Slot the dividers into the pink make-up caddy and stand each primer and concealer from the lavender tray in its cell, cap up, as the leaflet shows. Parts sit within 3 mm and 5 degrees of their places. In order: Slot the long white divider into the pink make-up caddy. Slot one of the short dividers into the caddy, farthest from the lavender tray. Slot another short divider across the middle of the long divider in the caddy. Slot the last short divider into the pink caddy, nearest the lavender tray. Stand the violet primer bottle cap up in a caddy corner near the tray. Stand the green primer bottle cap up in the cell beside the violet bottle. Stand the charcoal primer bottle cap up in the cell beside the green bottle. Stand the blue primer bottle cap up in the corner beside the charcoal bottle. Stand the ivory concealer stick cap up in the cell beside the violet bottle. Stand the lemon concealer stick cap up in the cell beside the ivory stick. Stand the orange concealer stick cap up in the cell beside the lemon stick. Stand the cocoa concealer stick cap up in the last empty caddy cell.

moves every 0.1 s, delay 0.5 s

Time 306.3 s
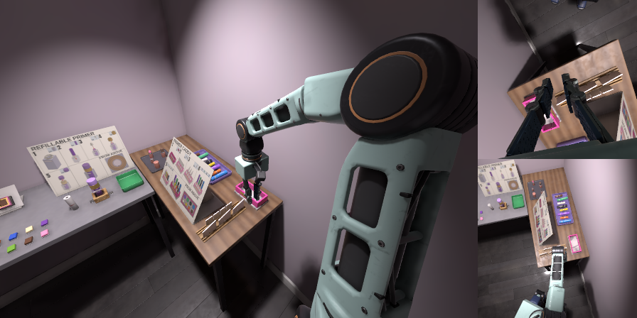C536 R514628363510600499417508445020e543516293 E495535

R472512511499471492500
R472512511499471492500
R473514511499471491500
R474515511499471491500
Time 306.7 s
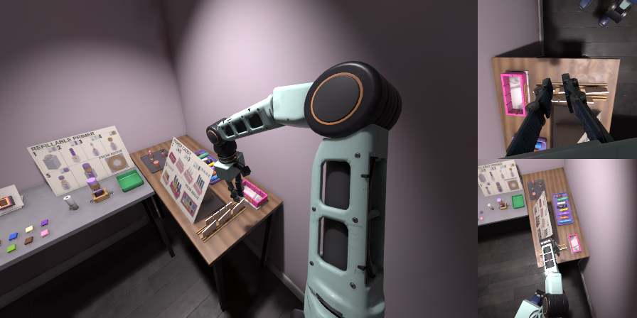C536 R501632369521598502452513413020e538524307 E495535

R474517511499471490500
R477519510500472489500e477519514
R479522509501473489500e477519512
R481524509502474489500e477518509
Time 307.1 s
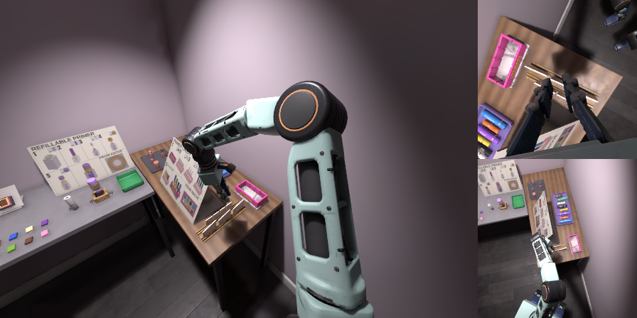C536 R488638374531595511495513401020e530531317 E495535

R486525508503478489500
R492525506502482491500
R497523505502487494500
R501520503501493497500
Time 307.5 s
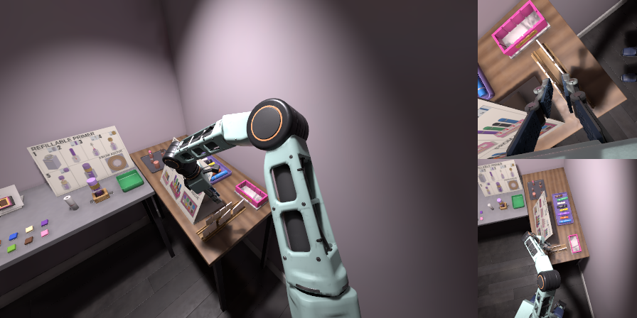C536 R478646379538589524540508409020e519540324 E495535

R501513501501497499500
R501505501
R500500500500500500500
hold
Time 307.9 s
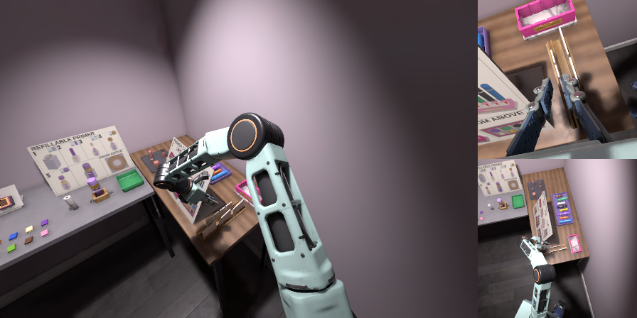C536 R472656383542582538566501425020e510547328 E495535

R500500500
R503507502
R508517506
R511524509
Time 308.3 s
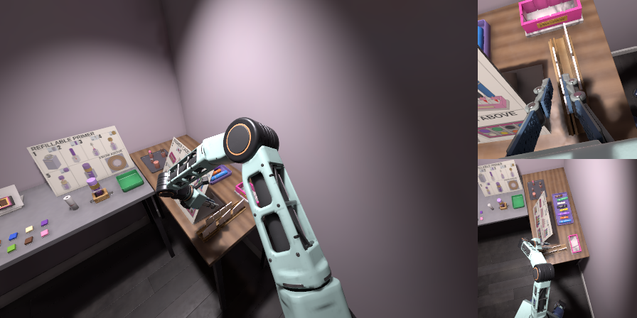C536 R473661383542581541570500428020e507550329 E495535

R511526509e503516511
R508523507e502516510
R506521505
R504520503500500500500
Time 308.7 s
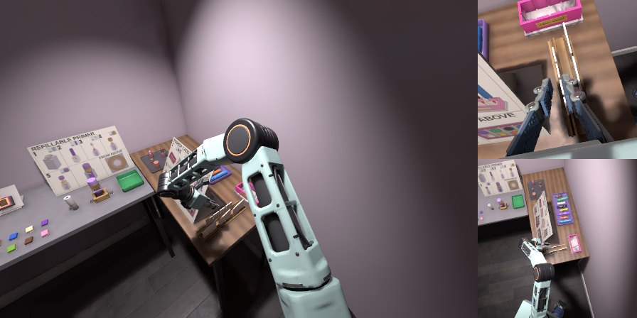C536 R473663384542581541570500428020e507551330 E495535

R503519502
R502514502
hold
hold
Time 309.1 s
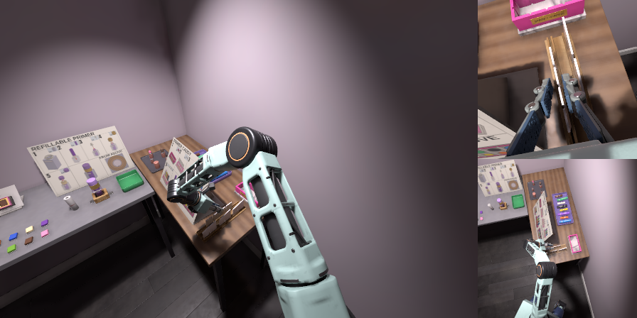C536 R478674387542581541570500428020e508557333 E495535

R500500499500500500480
hold
hold
R500500500
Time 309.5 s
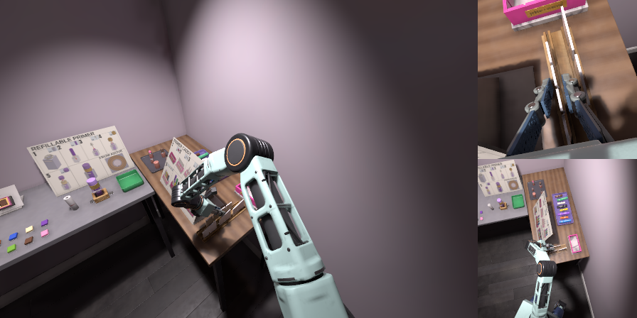C536 R479680389543581541570500428020e507562335 E495535

hold
hold
hold
hold
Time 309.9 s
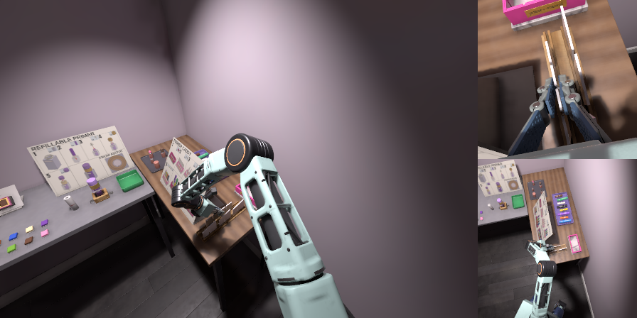C536 R479680388543581541570500428004e507562335 E495535

hold
R500490500
R501478500500498501500
R504465497500491503500
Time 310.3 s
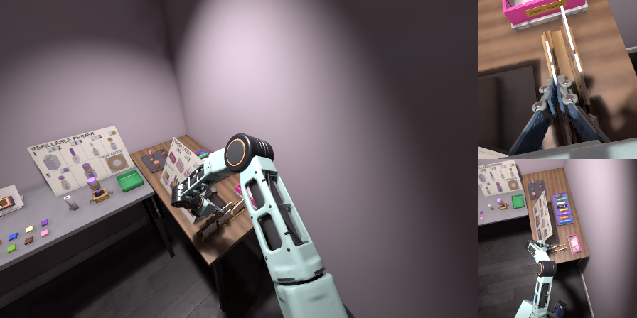C536 R479680388543581541570500428003e507563336 E495535

R509457494500483505500e536453481
R515452490500477506500e548445471
R519453487500473506500
R521455486501471505500
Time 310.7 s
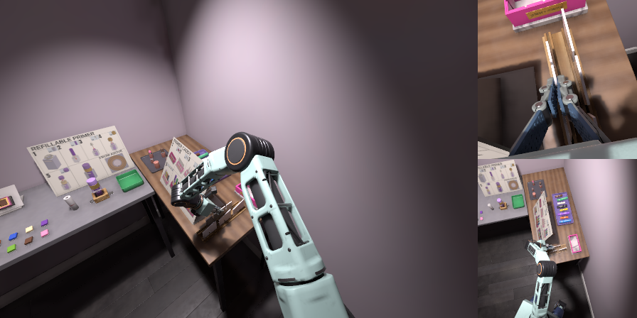C536 R479677388542581541570500428003e507561335 E495535

R523461486502471504500
R523466489502470503500
R523470491502471502500
R522474495503474500500
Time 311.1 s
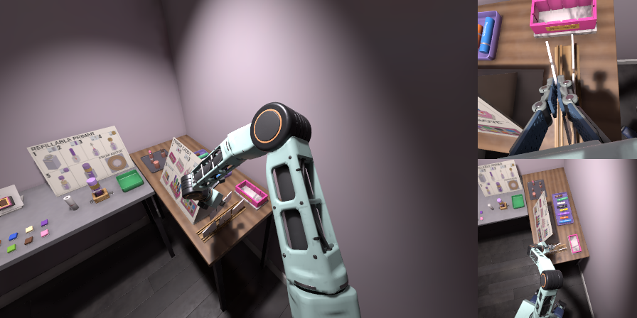C536 R484659385523583550587506451003e521542326 E495535

R520480498503476499500
R516488502502482499500e487490477
R512491505503487499500e478493486
R511490509503486498500e484497494
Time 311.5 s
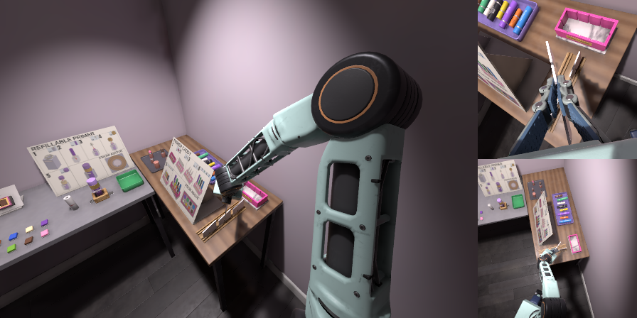C536 R494642379494583556599512493003e539521303 E495535

R517490512503481496500e497501502
R523496522502477495500e509507518
R525502537503476495500e516515535
R523512546502481496500
